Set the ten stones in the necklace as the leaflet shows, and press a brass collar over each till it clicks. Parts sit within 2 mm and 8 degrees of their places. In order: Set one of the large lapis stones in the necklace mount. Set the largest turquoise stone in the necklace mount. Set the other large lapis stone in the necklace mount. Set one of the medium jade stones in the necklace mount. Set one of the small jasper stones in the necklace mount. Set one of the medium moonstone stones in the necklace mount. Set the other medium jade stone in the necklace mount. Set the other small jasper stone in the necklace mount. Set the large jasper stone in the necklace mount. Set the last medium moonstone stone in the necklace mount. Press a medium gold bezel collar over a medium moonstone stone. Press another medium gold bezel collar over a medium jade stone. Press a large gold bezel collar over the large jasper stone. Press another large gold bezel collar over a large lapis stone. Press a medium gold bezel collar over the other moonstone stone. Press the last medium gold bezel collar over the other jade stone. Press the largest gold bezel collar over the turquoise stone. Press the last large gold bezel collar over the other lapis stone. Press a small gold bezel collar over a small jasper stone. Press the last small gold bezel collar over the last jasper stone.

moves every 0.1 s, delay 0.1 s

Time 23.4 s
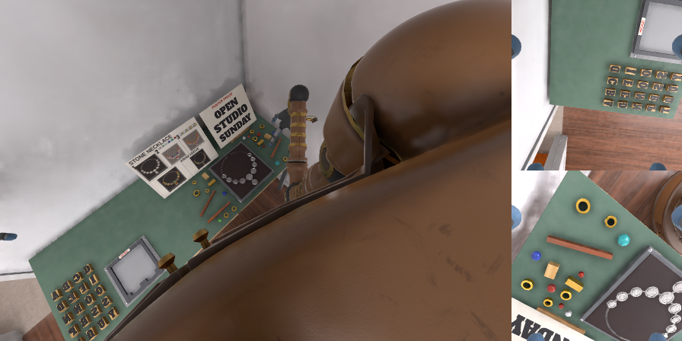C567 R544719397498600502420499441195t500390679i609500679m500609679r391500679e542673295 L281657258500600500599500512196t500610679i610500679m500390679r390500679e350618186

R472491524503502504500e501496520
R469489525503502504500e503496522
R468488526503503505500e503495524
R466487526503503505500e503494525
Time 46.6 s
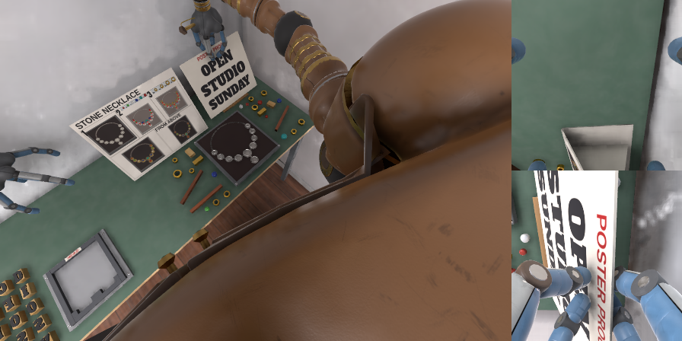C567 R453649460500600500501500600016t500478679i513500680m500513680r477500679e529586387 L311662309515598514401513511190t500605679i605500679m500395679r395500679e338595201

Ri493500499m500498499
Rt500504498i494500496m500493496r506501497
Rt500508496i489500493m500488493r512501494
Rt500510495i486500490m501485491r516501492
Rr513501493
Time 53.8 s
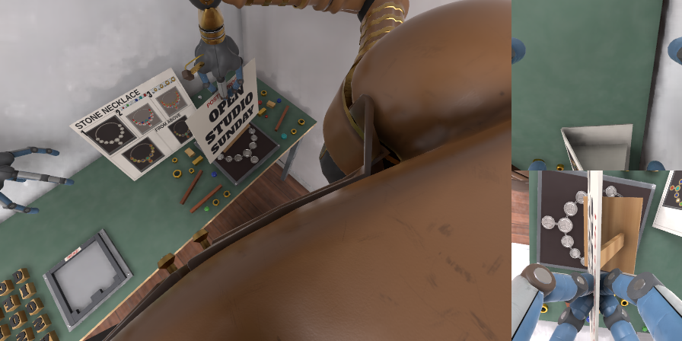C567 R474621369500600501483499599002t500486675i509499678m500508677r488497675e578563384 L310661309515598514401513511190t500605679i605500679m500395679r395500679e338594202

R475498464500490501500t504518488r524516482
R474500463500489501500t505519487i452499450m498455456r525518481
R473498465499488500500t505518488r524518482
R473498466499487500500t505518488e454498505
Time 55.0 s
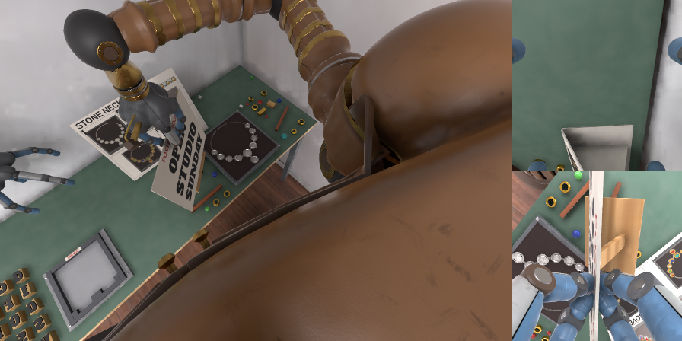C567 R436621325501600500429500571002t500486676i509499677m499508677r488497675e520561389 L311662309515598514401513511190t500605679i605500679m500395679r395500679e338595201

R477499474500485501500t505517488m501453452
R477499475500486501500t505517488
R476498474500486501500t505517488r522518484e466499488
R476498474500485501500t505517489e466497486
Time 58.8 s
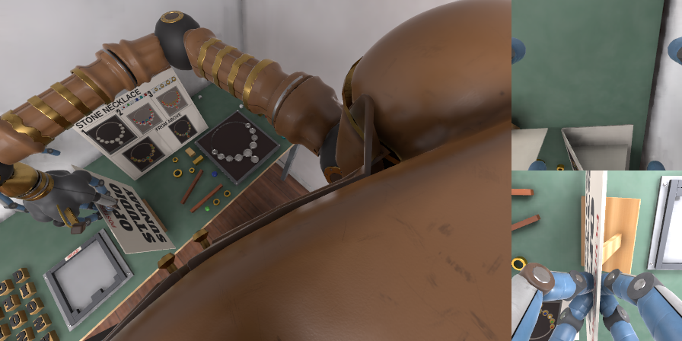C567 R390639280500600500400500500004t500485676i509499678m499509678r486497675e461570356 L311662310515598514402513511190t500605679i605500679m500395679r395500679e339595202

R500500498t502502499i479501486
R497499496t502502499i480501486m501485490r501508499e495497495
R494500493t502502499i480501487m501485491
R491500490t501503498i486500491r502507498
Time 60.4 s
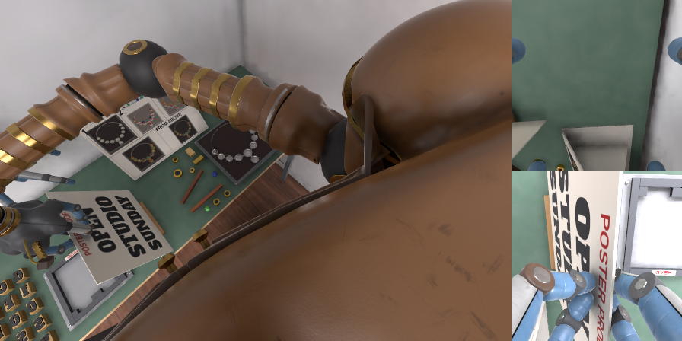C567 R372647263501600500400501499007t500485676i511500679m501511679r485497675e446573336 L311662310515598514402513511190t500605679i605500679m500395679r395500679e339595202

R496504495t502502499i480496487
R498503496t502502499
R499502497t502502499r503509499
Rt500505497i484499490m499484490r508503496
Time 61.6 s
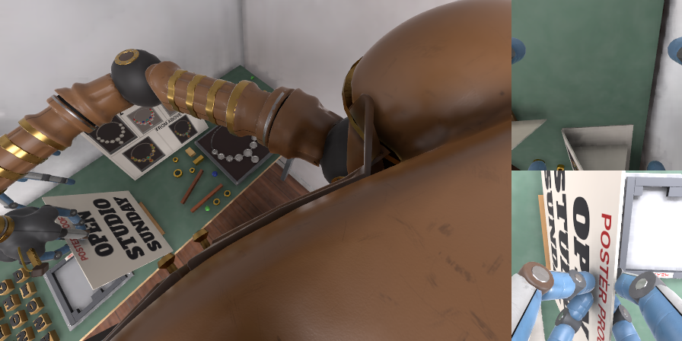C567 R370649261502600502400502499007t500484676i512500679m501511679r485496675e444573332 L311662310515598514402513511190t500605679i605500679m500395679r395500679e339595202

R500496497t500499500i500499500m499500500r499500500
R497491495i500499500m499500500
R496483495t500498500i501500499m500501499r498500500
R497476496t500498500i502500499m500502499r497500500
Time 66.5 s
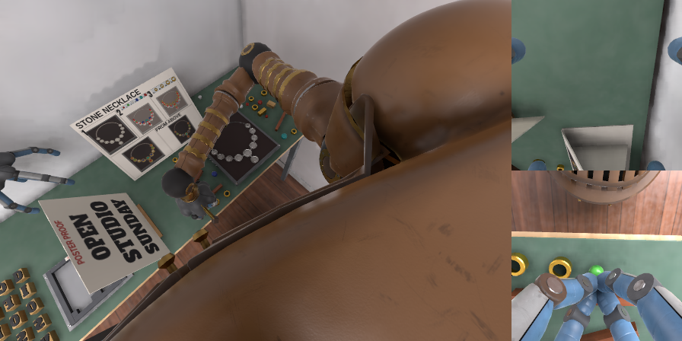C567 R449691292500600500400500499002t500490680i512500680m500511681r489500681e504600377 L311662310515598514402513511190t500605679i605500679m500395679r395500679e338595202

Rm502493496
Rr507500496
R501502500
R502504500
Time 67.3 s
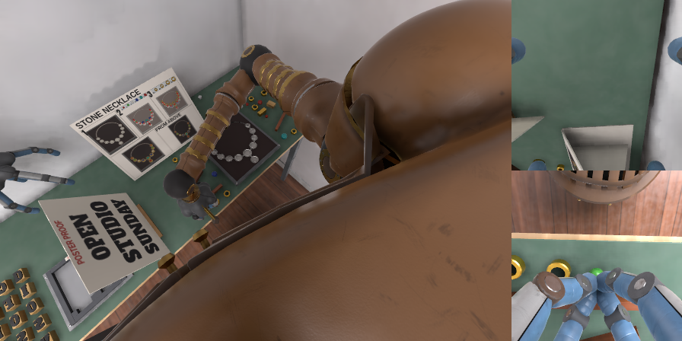C567 R449694292500600500400500499002t500489679i512499680m501511680r489500680e504601377 L311662310515598514402513511190t500605679i605500679m500395679r395500679e338595202

R502505500
R501505500
R501505500
R501505500
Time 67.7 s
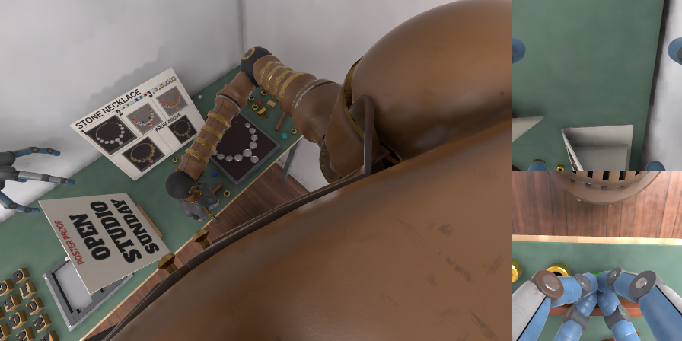C567 R449696292500600500400500499002t500489679i512499679m501511679r489500680e504602376 L311662310515598514402513511190t500605679i605500679m500395679r395500679e338595202

R501505500
R501499500t500499500i499500500m501500500r500501500
R502499500t500503500i496500500m500498500r503501500
Rm500497499r504500499
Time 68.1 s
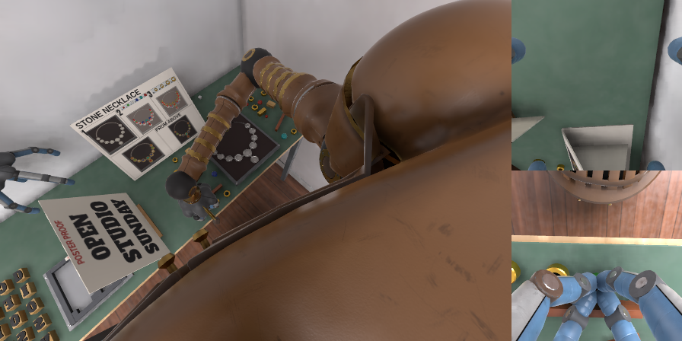C567 R449697292500600500400500499004t500488679i513499680m501511680r488500680e504603376 L311662310515598514401513511190t500605679i605500679m500395679r395500679e338595202

Rt500505500i494500499m500496499r505500499
Rt500510493i483500490m500484490r517500490
Rt500522485i467500477m500467477r533500477
Rt500528480i458500467m500459468r542500467
R501502500t500523485i466500475m500466476r535500475
R502504500t500517490i473501483m499474484r527500483
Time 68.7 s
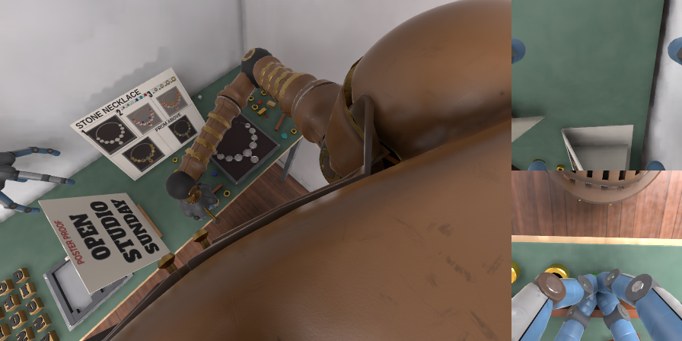C567 R449697292500600500400500499000t500491679i510499680m501509679r490500680e504603376 L311662310515598514402513511190t500605679i605500679m500395679r395500679e338595202

R502505500t500512493i480501488m499481489r520500488
Rt500509496i486501492m499487493r514500492
R500505498t500507497i489501494m499489495r512500494
R497505495m499489494
R494504492r512500494
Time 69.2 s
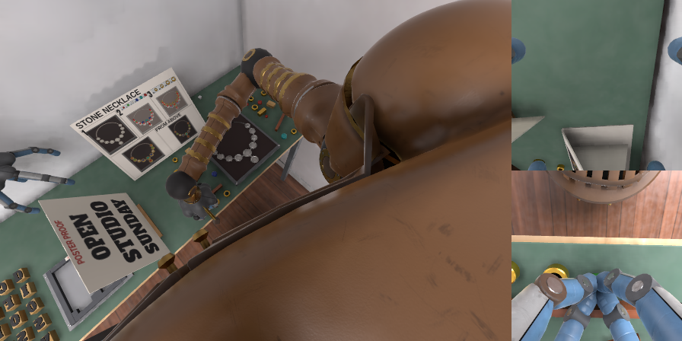C567 R449697292500600500400500499000t500490680i511499680m501509680r489500680e504603376 L311662310515598514401513511190t500605679i605500679m500395679r395500679e338595202

R491504489t500507496i489501494m499490494r511501494
R490505488499501500500i490501495m500491495r510501495
R490505487499503500500t500506497m500492496
R490504487499506501500i491501495
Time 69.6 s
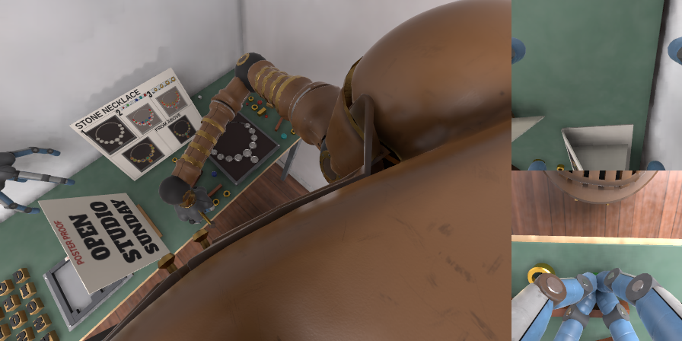C567 R445697289501600501400501499001t500489680i511499681m500509680r489499681e499605373 L311662310515598514401513511190t500605679i605500679m500395679r395500679e338595202

R490504488499508501500r509501495e492510491
R490504489499509501500m499492496e492509491
R491504489499508501500t500506497i491501496r509501496
R493504491500505501500
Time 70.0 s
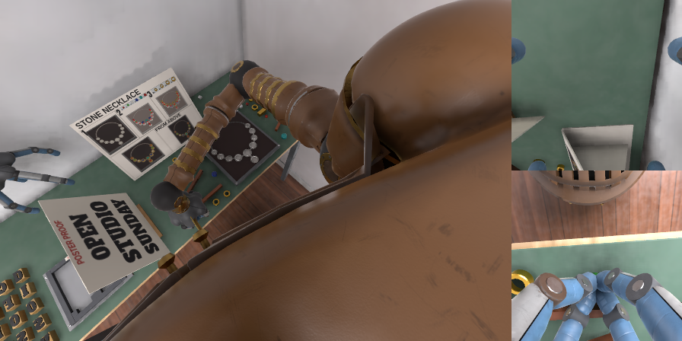C567 R440697284501600500401501511001t500489680i512499681m501509680r489499681e495608370 L311662310515598514401513511190t500605679i605500679m500395679r395500679e338595202

R494504492500503501500
R496502494m499493496
R499498497
R501491498t500503498i495501496m499496497r505501496
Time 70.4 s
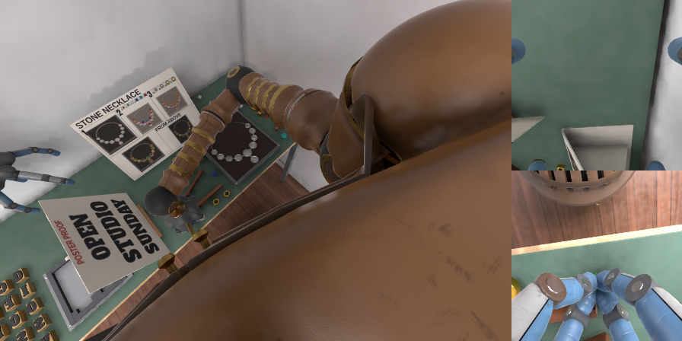C567 R437697281501600501401500517001t500489680i512499681m501510681r489499681e492610367 L311662310515598514402513511190t500605679i605500679m500395679r395500679e338595202

R501484499t500495498i503501497m499504498r497500497
R502480500t500488500i509501498m499511499r490500498
R502480500t500489499i510501499m500512499r490500499
R501484500t500493500m500509500e496490503
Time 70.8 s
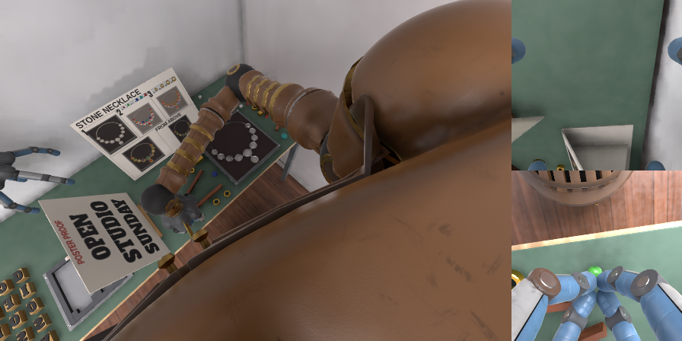C567 R438691281500600500401500517010t500484679i515500679m500514679r486500679e492608368 L311662310515598514402513511190t500605679i605500679m500395679r395500679e339595202

R501489500
R501494499r498500500
hold
hold
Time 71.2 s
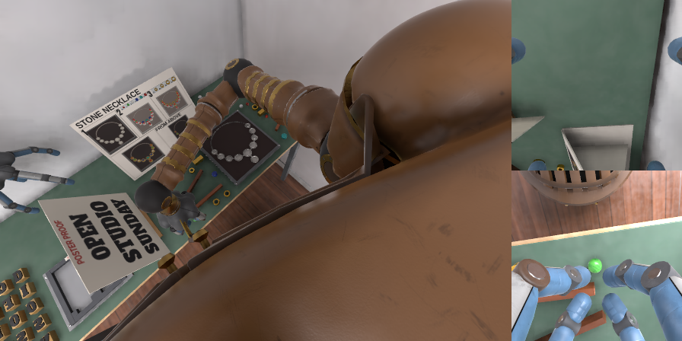C567 R438686281500600500401500517025t500477679i522500679m500522679r478500679e491605369 L311662310515598514402513511190t500605679i605500679m500395679r395500679e338594202

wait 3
R501500500
hold
hold
R504498506t500502500i498500500m500499500r502500500
R506496514t500505500i495500500m500495500r505500500
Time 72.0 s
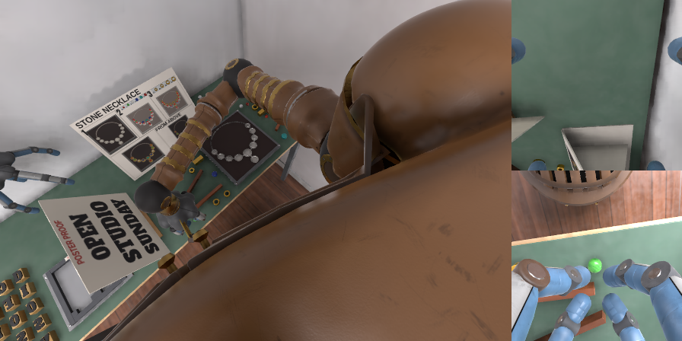C567 R438686281500600500401500517026t500477679i523500679m500522679r477500679e491605369 L311662310515598514402513511190t500605679i605500679m500395679r395500679e339594202

R509494524t500505500i494500500
R512492532t500505500i494500500m500495500r505500500
R514490538t500505500i494500500m500495500r505500500e534482522
R515489542t500505500i494500500m500495500r505500500e537478522
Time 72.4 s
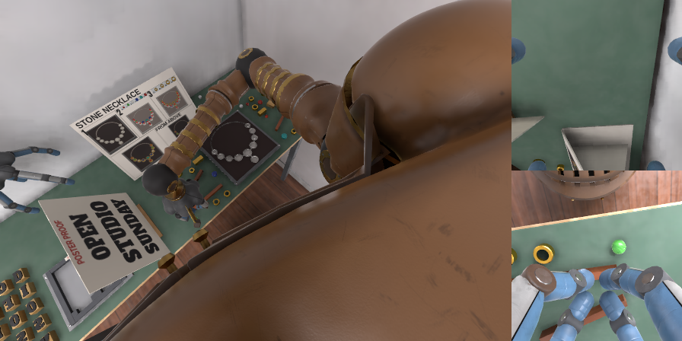C567 R442683293500600500401500517015t500483679i517500680m500517679r483500679e501602375 L311662310515598514402513511190t500605679i605500679m500395679r395500679e339595202

R515489544t500505500i493500500m500494500r506500500
R515491544t500505500i493500499m500494500r506500500
R514492544t500506500i493500499m500494500r506500500
R515493543t500506499m500493499r507500499e539481512
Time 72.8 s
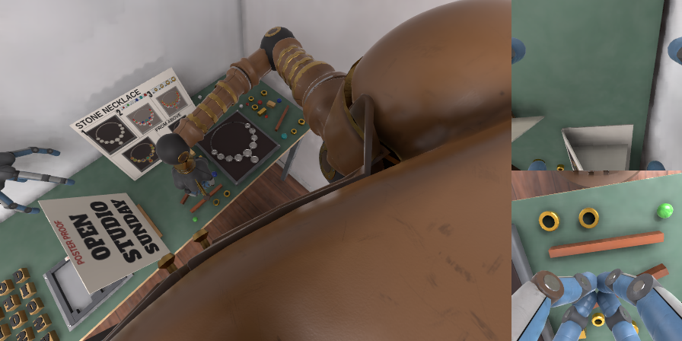C567 R447679310500600500401500517006t500488680i512500681m500513680r487500680e519593384 L311662309515598514402513511190t500605679i605500679m500395679r395500679e338595202

R513493539t500506497i490500496m500491496r509500496e534480510
R511493533t500507497i489500495m500490495r510500495
R508495523i490500495
R505497514t500507496
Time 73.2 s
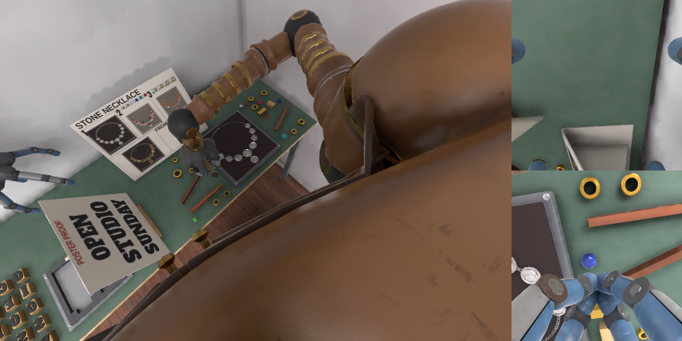C567 R452676327500600500401500517003t500489681i511500682m500512681r489500681e535586388 L311662309515598514402513511190t500605679i605500679m500395679r395500679e338595202

R503498506t500506497i491500495
Rr508500496
Rt500506496r509500495
Rt500506496i492500495m500492495r508500495
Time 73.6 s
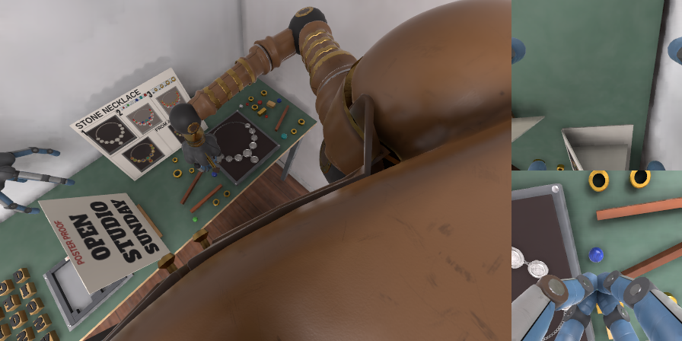C567 R454675331500600500401500517002t500489681i511501681m500511681r489500681e538584388 L311662309515598514402513511190t500605679i605500679m500395679r395500679e338595202

Rm499491495
R502501500i491501495r509501495
R501508500
R501516500r509501496
R502525501i492501496r508500496
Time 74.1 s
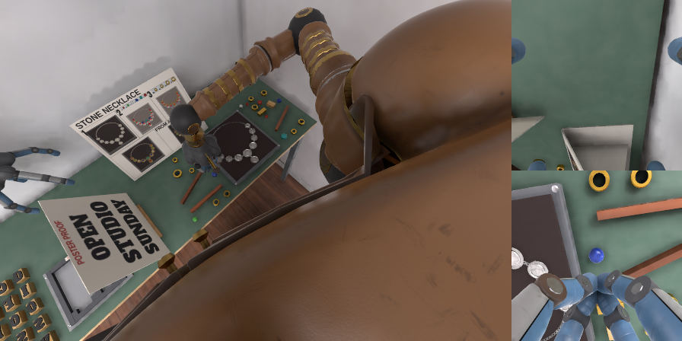C567 R454677331500600500401500517002t500490680i511501681m500511681r489500681e538585388 L311662309515598514402513511190t500605679i605500679m500395679r395500679e338595202

R502531501t500505497m500492496
R501526500i492501495m500492495e498513497
R501517499
R502508500500500500500
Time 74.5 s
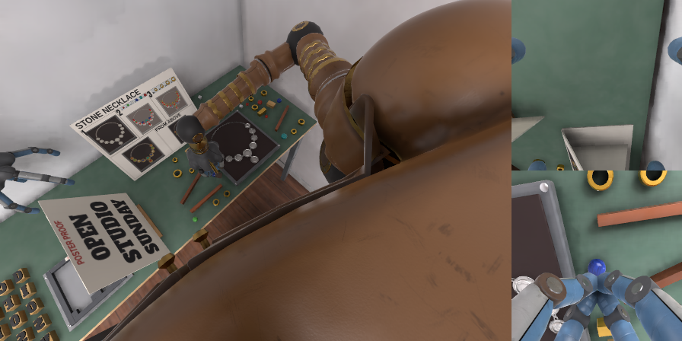C567 R454689331500600500401500517003t500489680i511501681m500512681r489500681e538592386 L311662309515598514401513511190t500605679i605500679m500395679r395500679e338595202

Rm499492496
hold
Ri493500496
R501500500r507500496
R501502499t500504497m499492496r507501496
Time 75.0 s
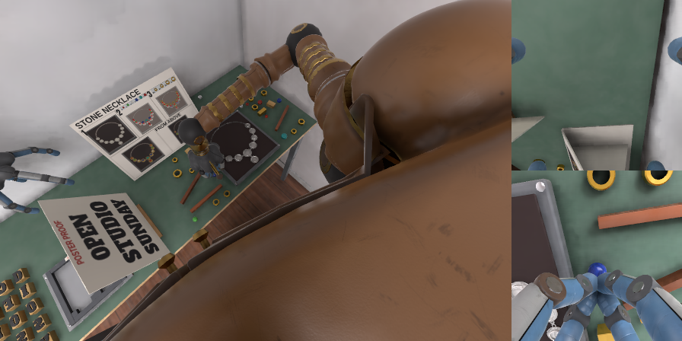C567 R454691332500600500401500517003t500489680i511501680m500512681r489500681e538593386 L311662309515598514402513511190t500605679i605500679m500395679r395500679e338595202

R501504499
R501505500m499493496
R501505500
R502505499r507500496
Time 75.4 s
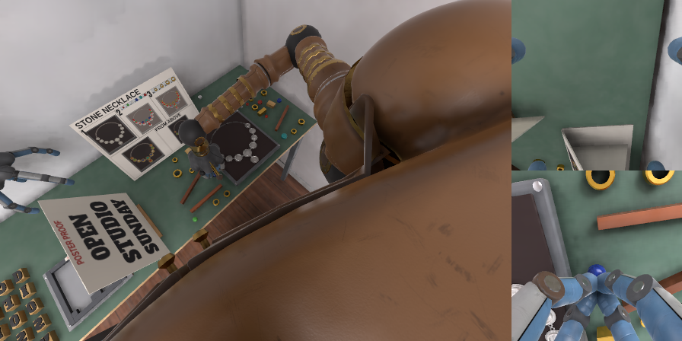C567 R454692332500600500401500517003t500489679i511501680m500512680r489500680e538594386 L311662309515598514402513511190t500605679i605500679m500395679r395500679e338595202

R502505499
R501505499
R501505499m500493496r506500496
R501505500i494501496
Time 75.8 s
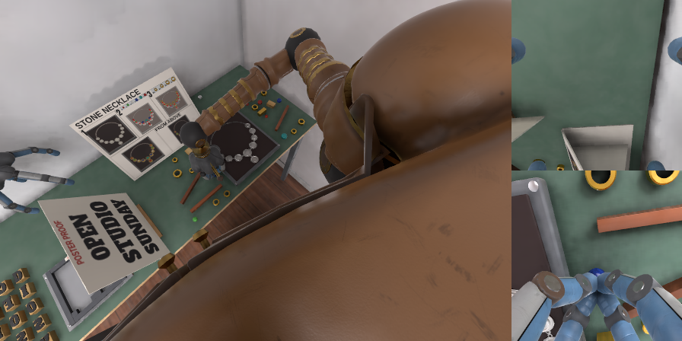C567 R454695331500600500401500517003t500489679i511501680m500512680r489500680e537595385 L311662309515598514402513511190t500605679i605500679m500395679r395500679e338595202

R501505500
R502499500i491501498m499494496
Rt500504497
Ri494500496
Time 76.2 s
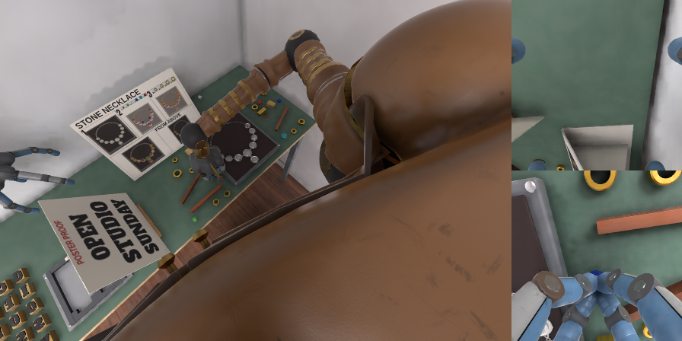C567 R454696331500600500401500517003t500489679i511501680m500512680r488500680e537596385 L311662309515598514401513511190t500605679i605500679m500395679r395500679e338595202

hold
Rt500504498i492500497
Ri494500496
R501500500r506500497
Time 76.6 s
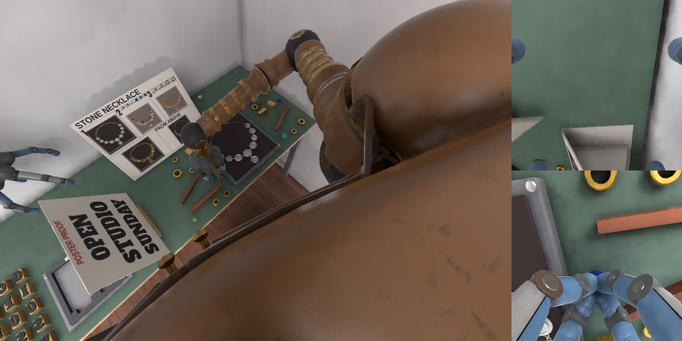C567 R454696331500600500401500517003t500489679i511501681m499512679r488500680e538596385 L311662309515598514402513511190t500605679i605500679m500395679r395500679e338595202

R501502500m500494497
R501503500
R501503500i491500499m500495497
R501503499
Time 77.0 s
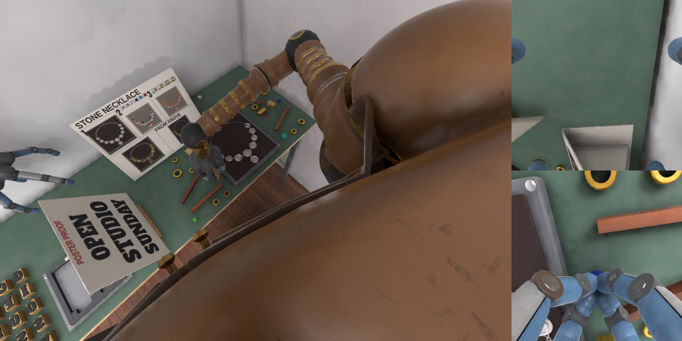C567 R453696332500600500401500517003t500489679i512500680m500512679r489500679e537596385 L311662309515598514401513511190t500605679i605500679m500395679r395500679e338595202

R498503495
R496503492t500504497r505501497
R493504488499500501500t500504497i496500494
R491504486t500504497
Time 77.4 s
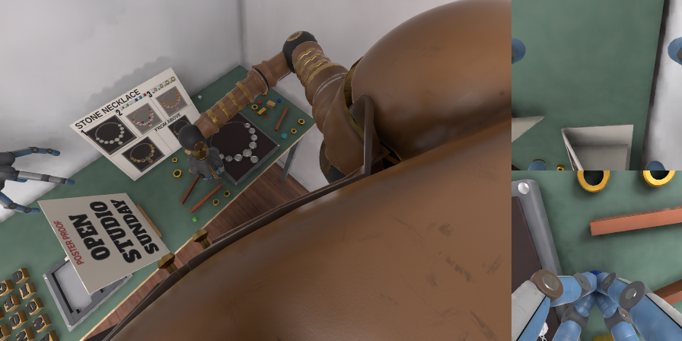C567 R452696330501600500401500517004t500488679i509500682m499512679r488499680e535597385 L311662309515598514401513511190t500605679i605500679m500395679r395500679e338595202

R491503485
R491503484i492501498
R491503485t500503498
R492503486e484505496
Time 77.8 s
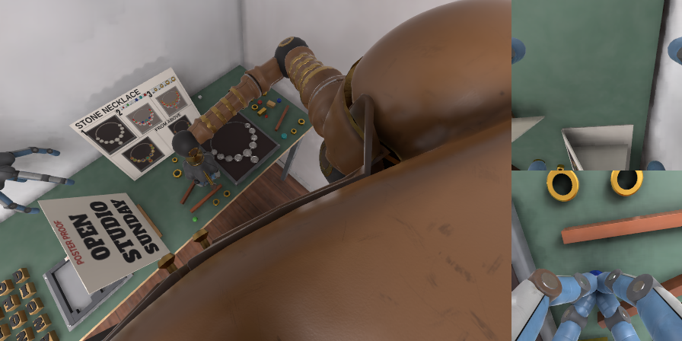C567 R447696324500600500401500517004t500488678i511500681m499511679r488499679e530600384 L311662309515598514402513511190t500605679i605500679m500395679r395500679e338595202

R493503487m500496498r505502498
R495502489i494500497
R498500493i496500496
R500495496t500503499i498500496m500497498r505502498
